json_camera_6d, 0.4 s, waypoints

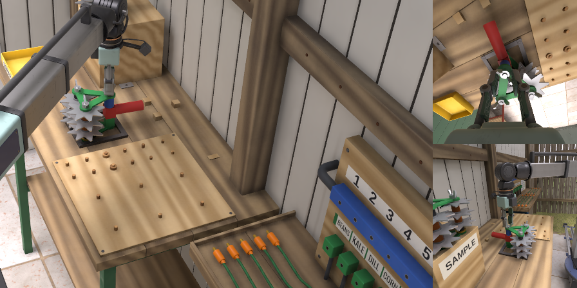R -283 -154 1904, -9 78 62, 9 62 -78, 26. Base. Camera 1184, 10 -78 -62
{"arm": {"position": [-0.283, -0.154, 1.904], "rotation": [0.992, 0.020, 0.125, 0.086, 0.623, -0.778], "gripper": 0.026}, "base": [0.000, 0.000, 0.000]}

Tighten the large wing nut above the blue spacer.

{"arm": {"position": [-0.283, -0.154, 1.904], "rotation": [0.990, 0.007, 0.142, 0.107, 0.623, -0.775], "gripper": 0.023}, "base": [0.000, 0.000, 0.000]}
